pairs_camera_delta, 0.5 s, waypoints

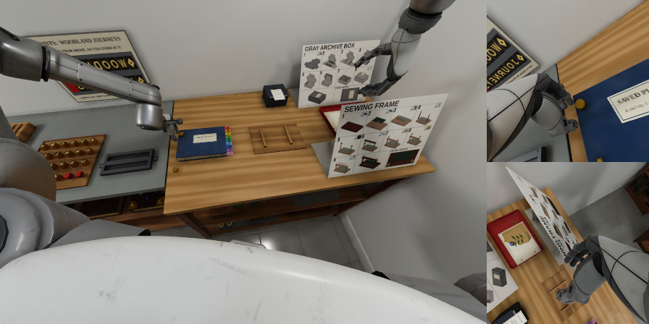R 369 -264 495, -27 -9 96, 46 86 21, 60, tips 12 13 134, 25 88 135, 7 89 136, -11 89 131. L -323 -128 765, 1 54 84, 28 81 -51, 32, tips 15 -27 134, 26 -74 135, 7 -75 135, -11 -44 72. Base. Head 9 57. Camera 1512, 0 -54 -84

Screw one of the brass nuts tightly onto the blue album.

R: position x=+1 y=+0 z=+1 grip=-1 thumb thumb_x=+0 thumb_y=+0 thumb_z=+0 index index_x=+0 index_y=+0 index_z=+0 middle middle_x=+0 middle_y=+0 middle_z=+0 ring ring_x=+0 ring_y=+0 ring_z=+0 | L: position x=+5 y=-6 z=-6 rotation rx=-0.2 ry=-33.4 rz=-52.2 grip=+1 thumb thumb_x=+0 thumb_y=+0 thumb_z=+0 index index_x=+0 index_y=+0 index_z=+0 middle middle_x=+0 middle_y=+0 middle_z=+0 ring ring_x=+0 ring_y=+0 ring_z=+0 | base forward=+0 left=+0 turn_left=+0.0
